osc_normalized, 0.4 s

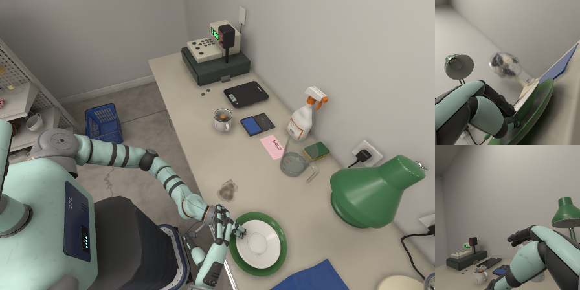R 400 -159 310, 3 93 -38, 89 14 43, 81, tips 13 -10 103, 18 89 104, 3 90 105. L 512 -180 33, 51 -51 -69, -48 49 -72, 0, tips 13 -27 104, 17 -36 103, 4 -37 104. Camera 395 -272 757, 21 54 -82, 92 -39 -2

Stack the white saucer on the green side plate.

[0.000, 0.000, 0.000, 0.000, 0.000, 0.000, -1.00, 0.000, 0.000, 0.000, 0.000, 0.000, 0.000, 0.000, 0.000, 0.000, -0.002, 0.001, -0.003, -0.004, -0.001, -0.001, 1.00, -0.023, 0.210, 0.105, 0.021, -0.121, 0.072, -0.007, -0.096, 0.064]
